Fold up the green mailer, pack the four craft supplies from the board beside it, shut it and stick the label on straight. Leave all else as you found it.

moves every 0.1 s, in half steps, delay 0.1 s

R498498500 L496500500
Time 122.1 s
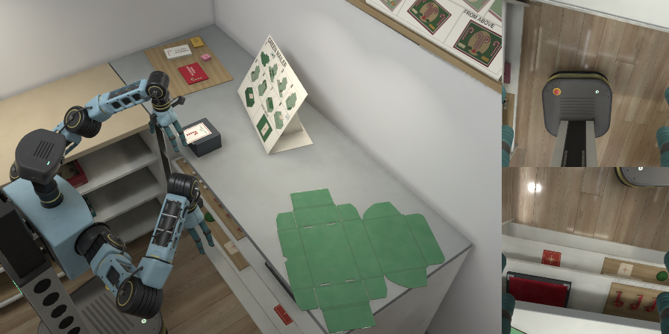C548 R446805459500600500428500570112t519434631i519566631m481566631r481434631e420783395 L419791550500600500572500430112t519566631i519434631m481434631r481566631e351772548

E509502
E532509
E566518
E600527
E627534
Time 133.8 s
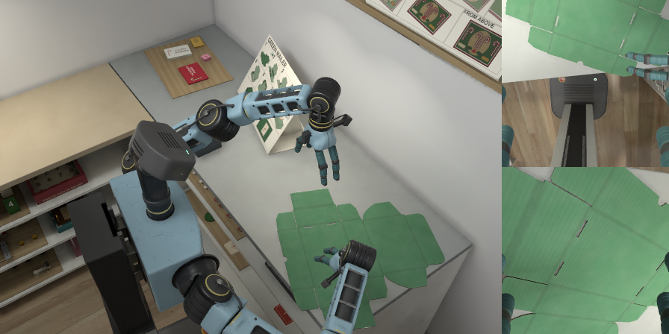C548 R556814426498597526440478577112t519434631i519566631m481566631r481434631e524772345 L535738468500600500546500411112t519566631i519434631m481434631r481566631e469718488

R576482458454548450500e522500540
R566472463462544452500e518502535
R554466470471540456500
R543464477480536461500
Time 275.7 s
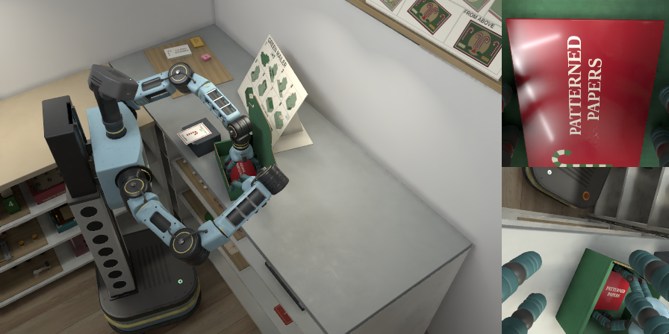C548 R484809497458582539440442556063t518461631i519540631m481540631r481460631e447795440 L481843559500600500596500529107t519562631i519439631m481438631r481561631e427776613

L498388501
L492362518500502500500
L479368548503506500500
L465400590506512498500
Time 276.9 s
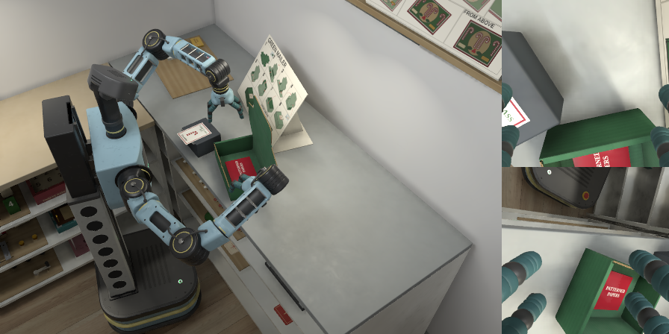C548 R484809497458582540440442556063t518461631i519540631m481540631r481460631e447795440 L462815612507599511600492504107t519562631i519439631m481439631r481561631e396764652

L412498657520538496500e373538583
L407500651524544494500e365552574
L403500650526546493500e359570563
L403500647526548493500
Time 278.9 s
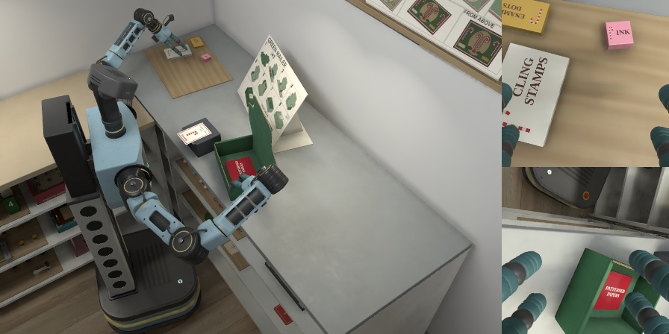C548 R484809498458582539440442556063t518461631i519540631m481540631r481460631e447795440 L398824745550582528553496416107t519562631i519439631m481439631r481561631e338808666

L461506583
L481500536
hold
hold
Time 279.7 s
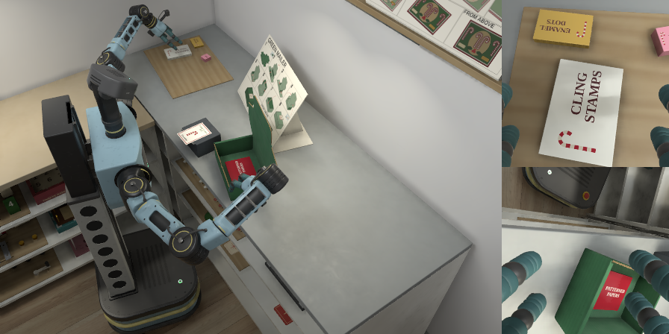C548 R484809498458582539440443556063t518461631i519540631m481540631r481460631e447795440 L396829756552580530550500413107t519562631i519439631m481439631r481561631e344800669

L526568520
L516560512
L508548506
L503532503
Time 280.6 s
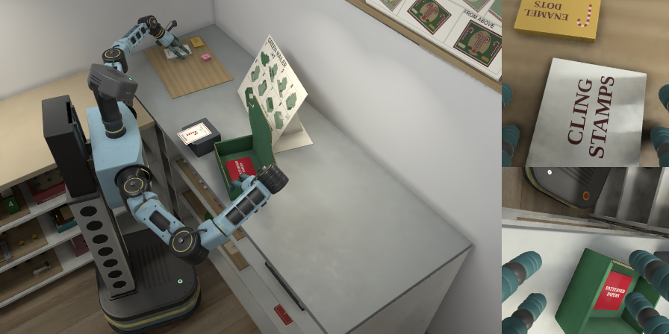C548 R484809498458582539440442556063t518461631i519540631m481540631r481460631e447795440 L400842760552580530550500414107t519562631i519439631m481439631r481561631e348798670

hold
L500496497
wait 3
Lt500494500i500506500m500506500r500494500
Lt500488500i500512500m500512500r500487500
Lt500488500m500512500
Lt500489500i500511500m500511500r500489500
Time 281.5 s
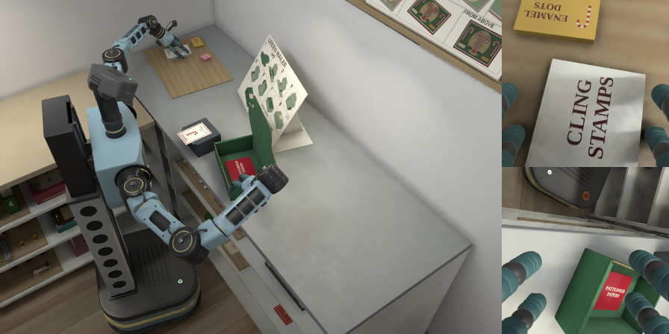C548 R484809498458582539440442556063t518461631i519540631m481540631r481460631e447795440 L400841760552580530550500414088t519552631i519448631m481447631r481552631e348798670

Lt500498500i500503500m500503500r500496500
Lt500494501i500509501m500510501r500490501
Lt500491501i500516501m500518501r500482501
Lt500487500i500520500m500522500r500478500
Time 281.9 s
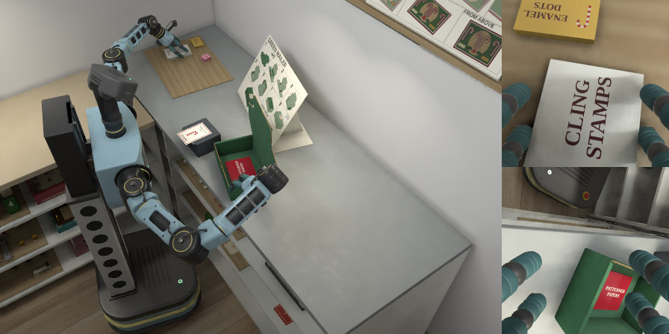C548 R484809498458582539440442556063t518461631i519540631m481540631r481460631e447795440 L400841760552580530550500414072t519544632i519456632m481451631r481549631e348798670

Lr500478500
Lt500505499i500492499m500504500r500497500
Lr500496500
Li500486499m500505499
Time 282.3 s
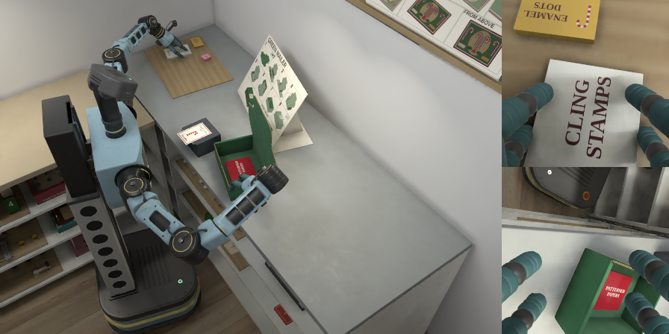C548 R484809498458582539440442556063t518461631i519540631m481540631r481460631e447795440 L400841760552580530550500414064t519542631i519462632m481450631r481549631e348798670

Lm500507499r500494500
Lm500508500r500493500
L497496497t500501500m500508500r500492500
L497480497m500509500r500491500
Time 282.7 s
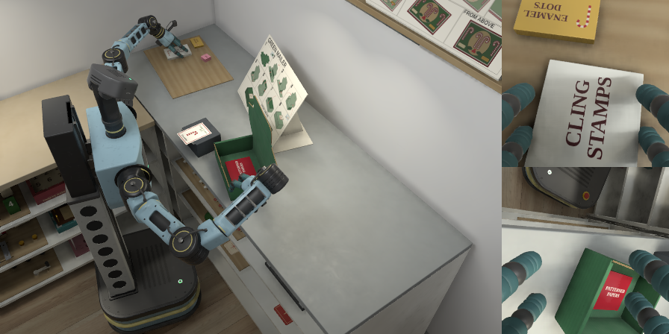C548 R484809498458582539440442556063t518461631i519540631m481540631r481460631e447795440 L400842760552580530550500414074t519545631i519455631m481451630r481549631e348798670

L500458494r500490500
L509428476500504500500m500510500
L516406454500508500500m500511501r500489500
L526394424500516500500r500488500
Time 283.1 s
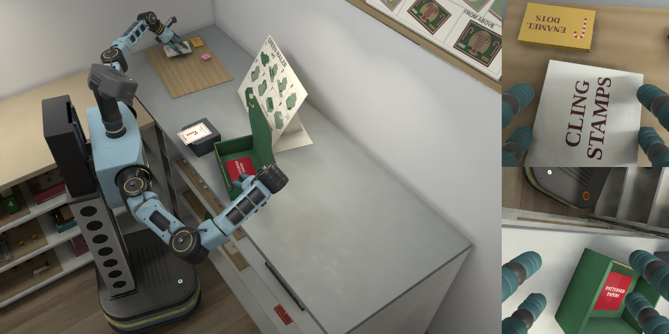C548 R484809498458582539440442556063t518461631i519540631m481540631r481460631e447795440 L402832757552580529549500413074t519545631i519455631m481451630r481549630e346799670

L533394396500524500500m500512501r500487500
L542418369500532500500m500513501
L548446351500540500500m500514501r500486500
L550472342500544500500
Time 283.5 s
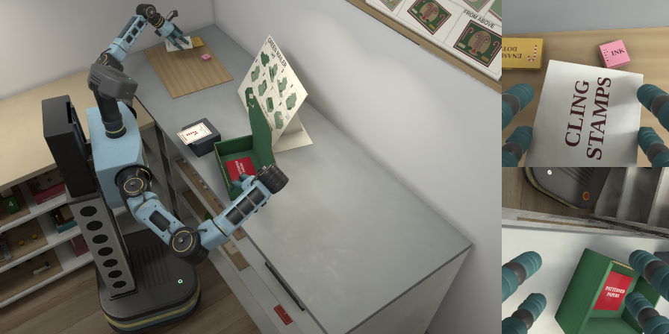C548 R484809498458582539440442556063t518461631i519540631m481540631r481460631e447795440 L408818738556580522535501406074t519545631i519455631m481451631r481549630e339805667

L553486336497548500500m500515501r500485501
L554490335497548500500m500516501
L554492335496548501500r500484500
L554492335497548500500m500517500r500483500e496514495
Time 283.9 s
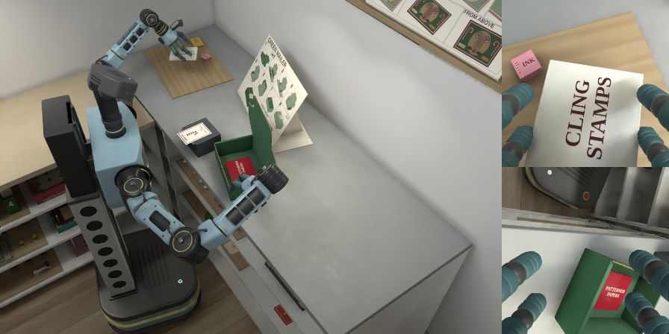C548 R484809498458582539440443556063t518461631i519540631m481540631r481460631e447795440 L418816710560580507509502400074t519545631i519455631m481452631r481549631e334810664

L554494335496548501500m500517500r500482500
L556494336497548500500m500518500
L557492335497550500500m500519500r500481500
L561494337497550500500r500480500e523478514
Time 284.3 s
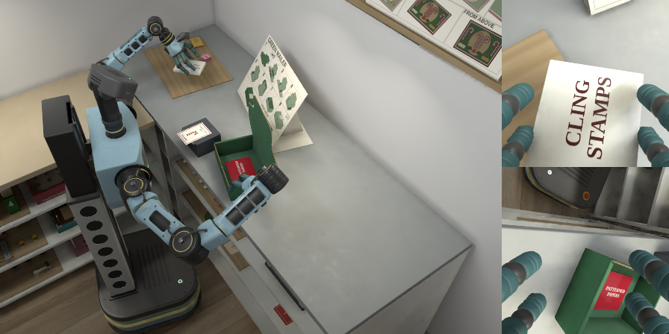C548 R484809498458582539440443556063t518461631i519540631m481540631r481460631e447795440 L427814683559580491483502401074t519545631i519455631m481452631r481549631e334810664

L563494338496550501500m500520499e530468519
L570496340497550500500r500479500e545452524
L574498344497552500500m500521499r500478500
L579502345497552500500
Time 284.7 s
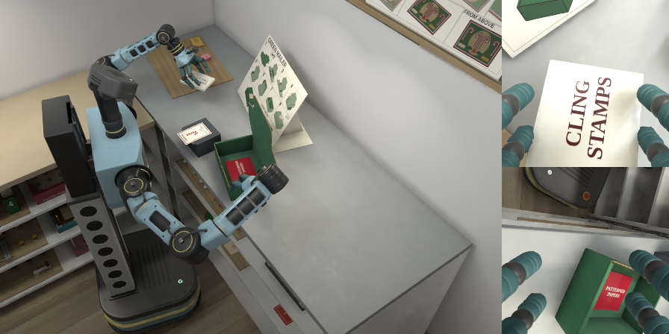C548 R484809498458582539440443556063t518461631i519540631m481540631r481460631e447795440 L439814657554581475456502410074t519545631i519455631m481452631r481549631e341803668

L582502348497554500500m500521499r500477499
L585504348497552500500m500522499r500476499e601404512
L586502350496552498500r500475499e613402501
L583502349496546498500m500523499e621406489
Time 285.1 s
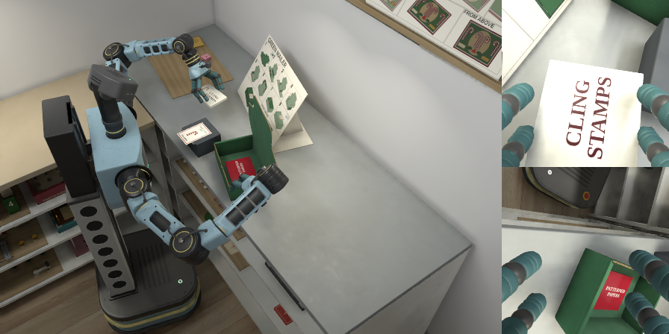C548 R484809498458582539440443556063t518461631i519540631m481540631r481460631e447795440 L453814631543581460431501427074t519545631i519455631m481452631r481549631e357788670

L578504346496540498500r500474499e626420477
L568506341499532498500m500524498e627432465
L563508338499524498500r500473498e623442455
L556508336499518498500m500525498r500472498e622452445
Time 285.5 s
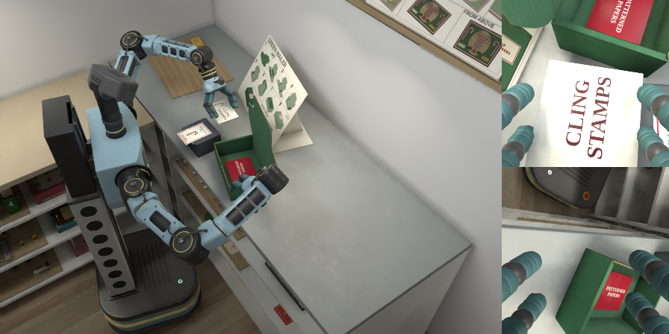C548 R484809497458582539440443556063t518461631i519540631m481540631r481460631e447795440 L465815605534581452418500443074t519545631i519455631m481452631r481549631e378775665

L554508335496516498500e620456434
L551508335496514498500m500526498r500471498e618464422
L551508335497514497500e615470409
L551510335497512497500r500470497e611480399
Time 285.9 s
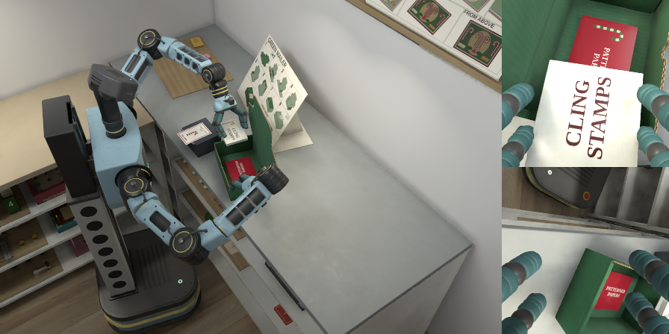C548 R484809497458582539440443556063t518461631i519540631m481540631r481460631e447795440 L475817578529581449413500450074t519545631i519455631m481452631r481548631e398768653

L548508343497512497500m500527498r500469497e602490394
L534506387
L517502440m500528497r500468497
hold
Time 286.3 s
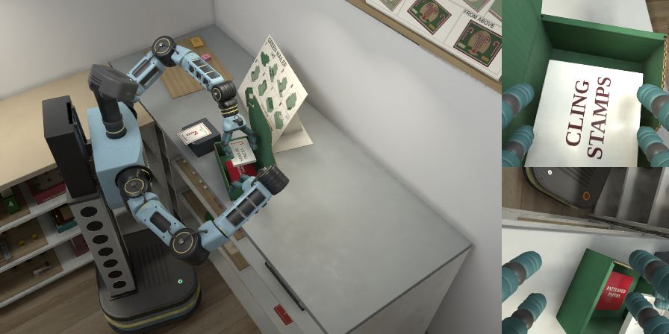C548 R484809497458582539440442556063t518461631i519540631m481540631r481460631e447795440 L482818557526581447411500455074t519545631i519455631m481452631r481548631e411766639

Lm500529497r500467496
hold
L497500500m500530497r500466496
L497502500
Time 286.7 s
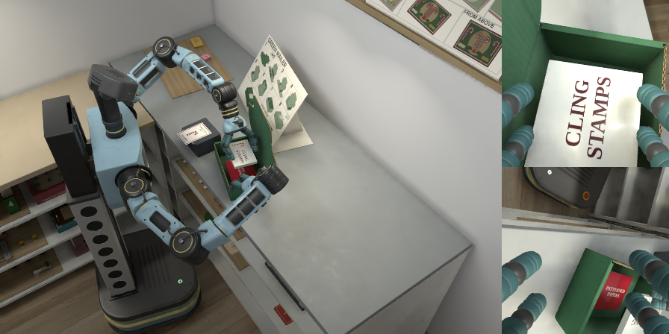C548 R484809497458582539440442556063t518461631i519540631m481540631r481460631e447795440 L482818556527580447411500455074t519545631i519455631m481452631r481548631e411766639

L501516502m500531496
L504534505r500465495
L504558504m500532496
L503576503r500464495
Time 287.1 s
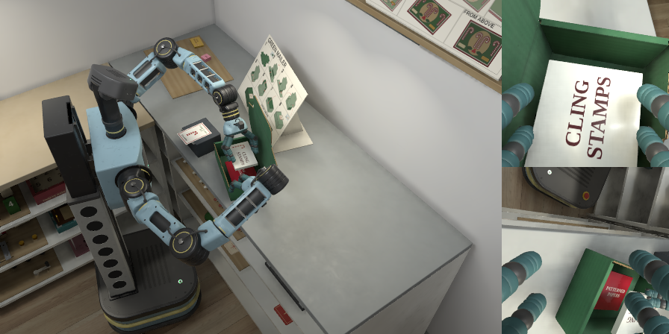C548 R484809497458582539440442556063t518461631i519540631m481540631r481460631e447795440 L482823557527580446411500455074t519545631i519455631m481452631r481548631e413768639

L500582503m500533496
L498580501r500463494
L497566503m500534496
L496550501500500500500r500462494
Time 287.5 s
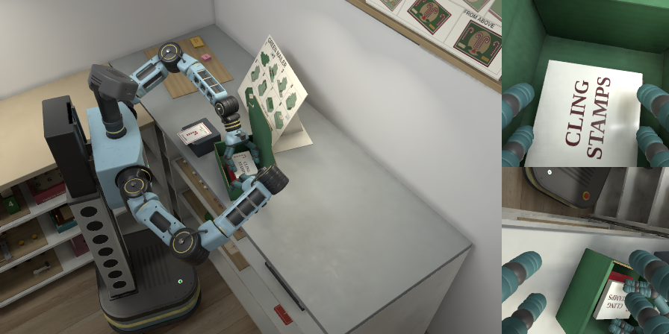C548 R484809497458582539440442556063t518461631i519540631m481540631r481460631e447795440 L483836557527580446411500455074t519545631i519455631m481452631r481548631e415773639

L496530501m500535496
L496514501m500535495
Lm500536495r500461493
hold
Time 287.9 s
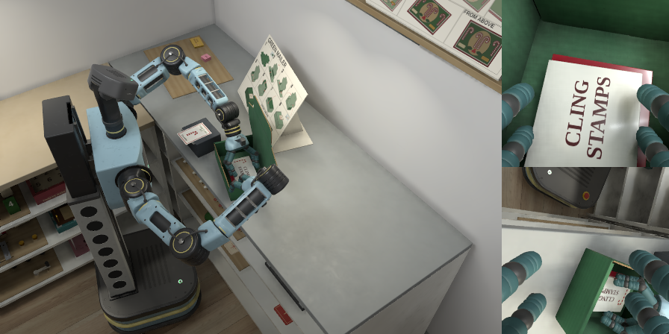C548 R484809497458582539440442556063t518461631i519540631m481540631r481460631e447795440 L483840557527580446411500455074t519545631i519455631m481452631r481548631e416775639

Lm500537495
Lr500460493
hold
Lm500538494
L497500503
Lm500539494r500459493e500496497
L497500505
L497498503m500540494
Lr500458493
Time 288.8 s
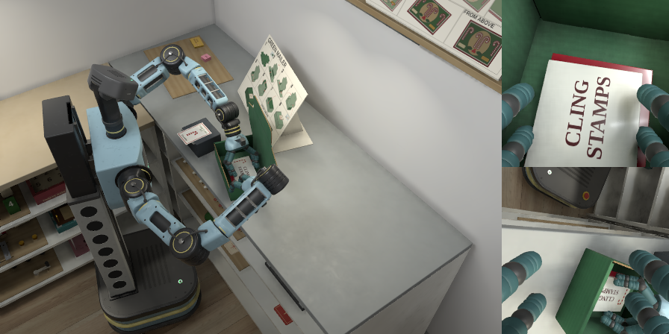C548 R484809497458582539440442556063t518461631i519540631m481540631r481460631e447795440 L483840557527580446411500455074t519545631i519455631m481452631r481548631e416774639

Lm500541493
hold
Lt500509500i500491500m500533498r500466498
Lm500532499r500467499
Lt500508500m500531500r500468499
Lm500530500r500469499
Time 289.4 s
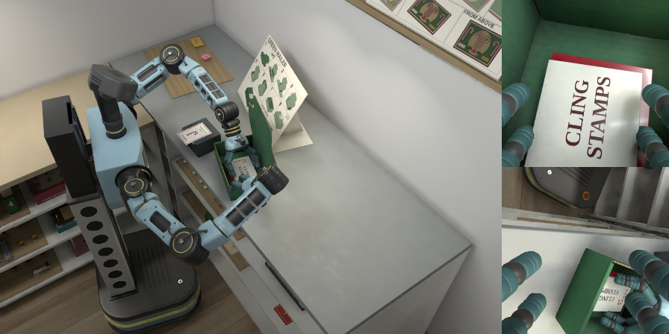C548 R484809497458582539440442556063t518461631i519540631m481540631r481460631e447795440 L482840557527580446411500455088t519553631i519448631m481452632r481548632e416774639

L498500501i500498500m500529500r500470499
Lm500527500r500472499
L498494501m500526500r500473500
L498478501m500525500r500474500
L498446501m500524500r500475500
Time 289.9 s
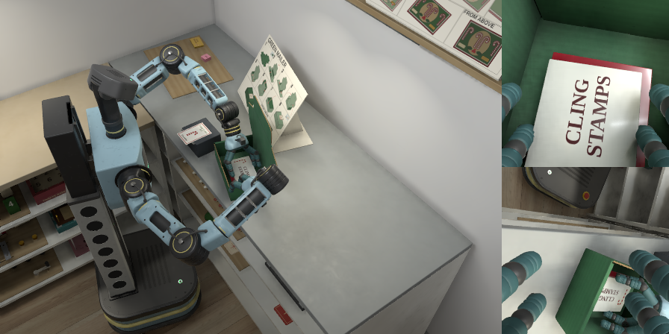C548 R484809497458582539440442556063t518461631i519540631m481540631r481460631e447795440 L483839557527580447411500455093t519554631i519445631m481452633r481548633e416774639

L498400501m500522499r500477499
L489376518500498500500m500521499r500478499
L475388559500490500500m500520499r500479499e444458536
L460420602501482502500m500519499r500481499e419468566
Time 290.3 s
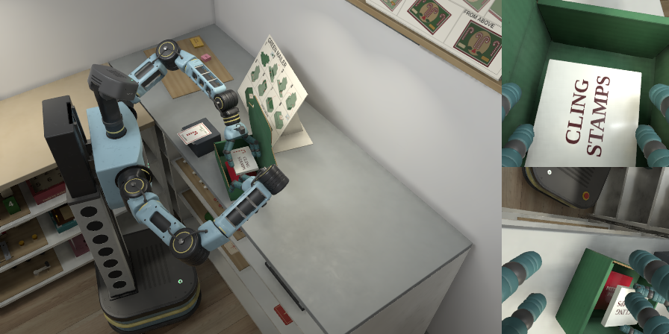C548 R484809497458582540440442556063t518461631i519540631m481540631r481460631e447795440 L482822560528580447411500454093t519554631i519445631m481451633r481548633e411768642

L447456637500478503500m500518500r500482499e400484583
L441476654500476503500m500516500r500483499
L438490659501474504500m500515500r500484500
L438492659501472504500m500514500r500485500
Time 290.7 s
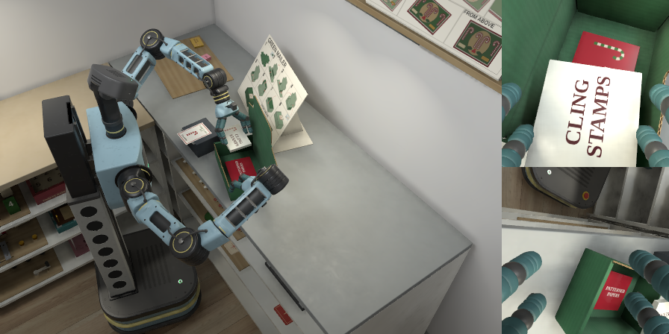C548 R484809497458582540440442556063t518461631i519540631m481540631r481460631e447795440 L473816584535580451419499442093t519554631i519445631m481451632r481548632e392767656

L438494659502472506500m500513500r500487500e381538565
L435494659502470506500m500512500r500488500e379544553
L431494657502466506500m500511500r500489500
L424496653501460507500m500509500r500490500
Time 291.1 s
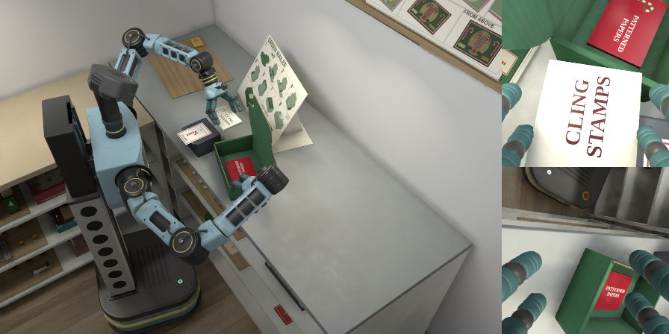C548 R484809497458582540440442556063t518461631i519540631m481540631r481460631e447795440 L463815611541581458430498428093t519554631i519445631m481451632r481549632e371775667

L420498648501450507500m500508500r500491500
L414500645502444509500m500507501r500492501
L409500642504438510500m500506501r500494501
L408500640504434510500m500505501r500495501
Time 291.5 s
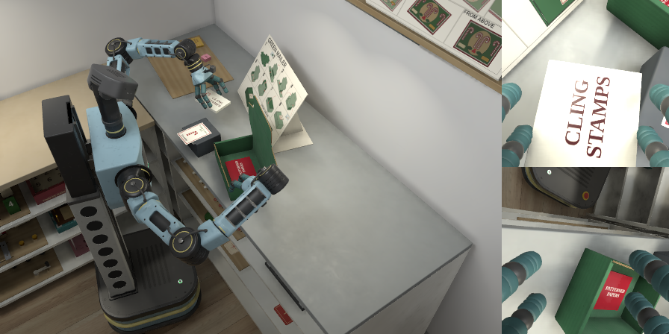C548 R484809497458582540440442556063t518461631i519540631m481540631r481460631e447795440 L449814636549582471455496411093t519554631i519445631m481450632r481549632e351791670

L409500642504432510500m500505501r500496501
L414502645504432510500m500504500r500497500
L424504650504434510500m500503500r500498500
L436508655504438510500m500502500r500499500
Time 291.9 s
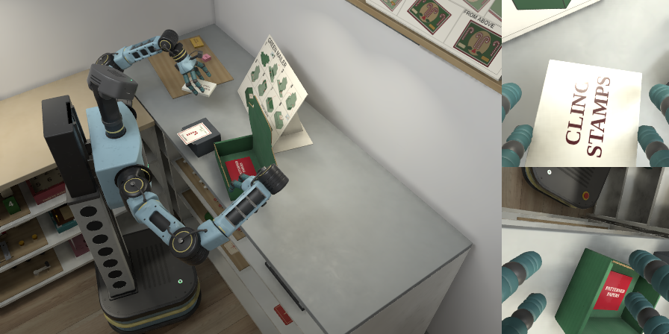C548 R484809498458582539440442556063t518461631i519540631m481540631r481460631e447795440 L435815660552585491491495400093t519554631i519445631m481450632r481550632e340806667

L455512660502442509500m500501500r500499500e485520492
L471516664502446509500m500499500r500500499e500502500
L488518665504450507500r500501500e515484508
L498520667504452507500m500498500r500502500e525466513
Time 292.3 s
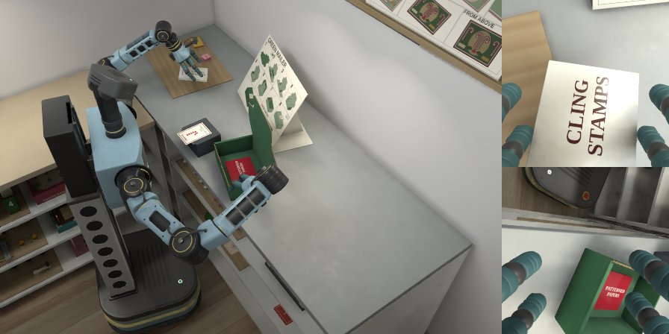C548 R484809498458582539440442556063t518461631i519540631m481540631r481460631e447795440 L429817688549587507523495403093t519555631i519445631m481450632r481550631e338807667

L505522666505454506500m500496500r500504500e534456515
L506522668505456506500m500496499
L508522669507456505500
L506522668505456503500
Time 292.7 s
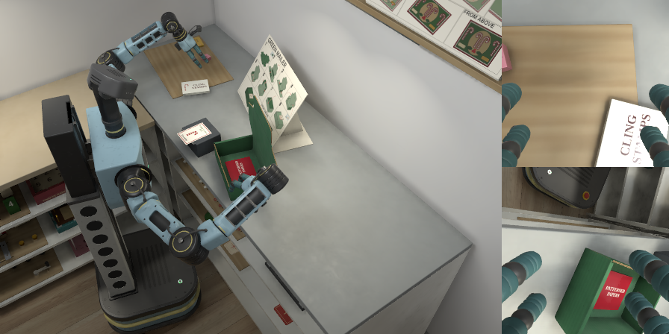C548 R484809498458582539440442556063t518461631i519540631m481540631r481460631e447795440 L430821716542589519546497411093t519555631i519445631m481446631r481553632e345798669

L506520668505456503500m500499500
L506516646505460503500r500501500
L504508598
L501502547507486502500
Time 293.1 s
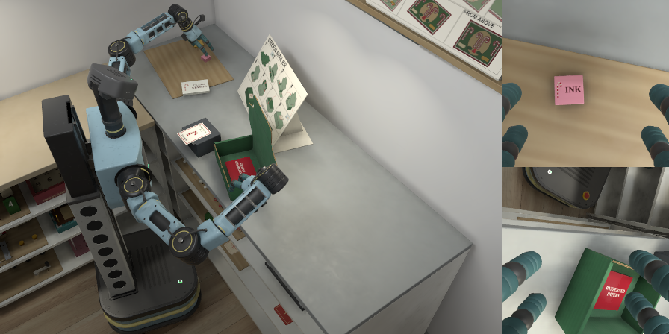C548 R484809498458582539440443556063t518461631i519540631m481540631r481460631e447795440 L432824741535590527564498424093t519554631i519445631m481445631r481554632e360788671

L499498514
hold
hold
hold
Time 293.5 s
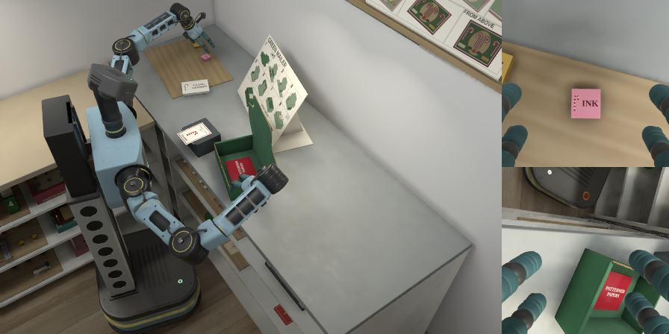C548 R484809498458582539440443556063t518461631i519540631m481540631r481460631e447795440 L432824743534589530566500425093t519555631i519445631m481445631r481554632e361788671

hold
hold
L499500496
hold
hold
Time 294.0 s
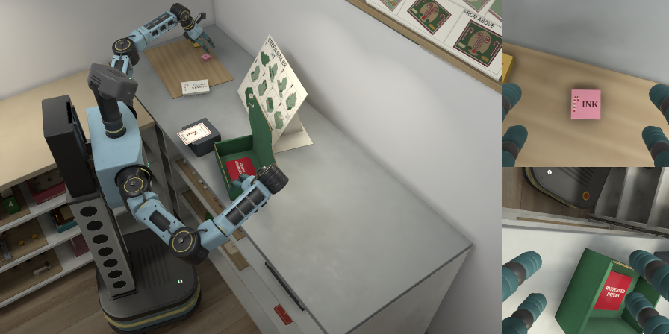C548 R484809498458582539440442556063t518461631i519540631m481540631r481460631e447795440 L432824743534589531566501425093t519555631i519445631m481445631r481554632e361788671

hold
L499502448494514511500t500504500i500496500m500496500r500504500
L499506397489530523500t500508500i500492500m500492500r500508500
L499510354484542533500
L498510344482546537500
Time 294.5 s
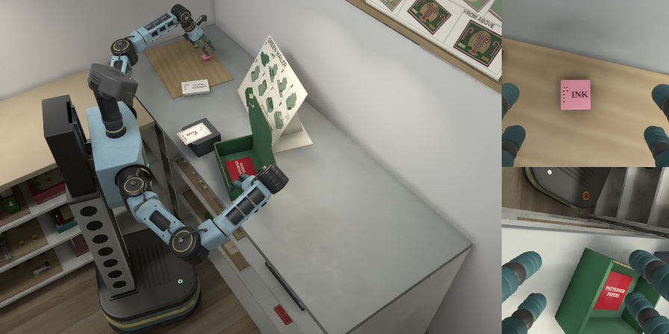C548 R484809498458582539440442556063t518461631i519540631m481540631r481460631e447795440 L432825733530592525559503419103t519560631i519441631m481440631r481559632e357789671

L499512341481546538500
R499500498 L499512341479548540500
L500512340478548538500
L500512348479544537500
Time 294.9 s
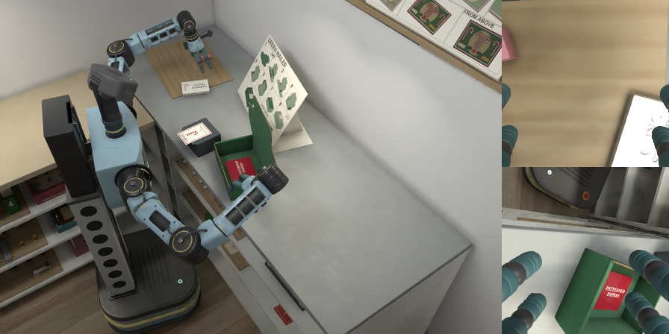C548 R484809498458582539440442556063t518461631i519540631m481540631r481460631e447795440 L432828706513599510534505406109t519563631i519437631m481437631r481562631e356790671

L498508392484532527500
L497504442
hold
hold
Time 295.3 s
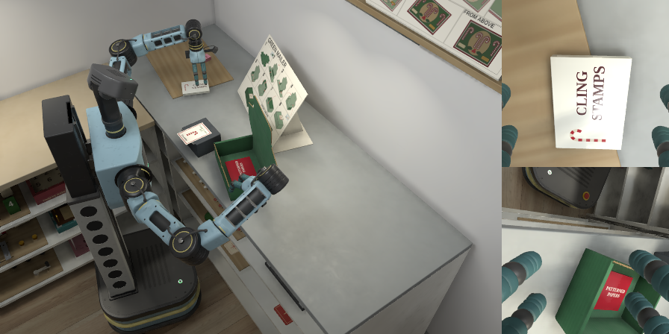C548 R484809497458582539440442556063t518461631i519540631m481540631r481460631e447795440 L432829689500600501517501402109t519563631i519437631m481437631r481563631e359789671

hold
hold
L482524495
L469550492
